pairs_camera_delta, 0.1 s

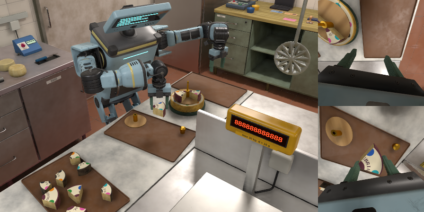R 1 3 1546, 1 84 54, 100 -4 5, 64. L 341 -226 1809, 1 84 54, 79 -33 51, 81. Base. Camera 1003, -1 -84 -54

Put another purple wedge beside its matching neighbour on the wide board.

R: position x=+52 y=-18 z=+27 rotation rx=+0.0 ry=-0.8 rz=-0.5 grip=-4 | L: position x=+0 y=+0 z=+0 | base forward=+0 left=+0 turn_left=+0.0
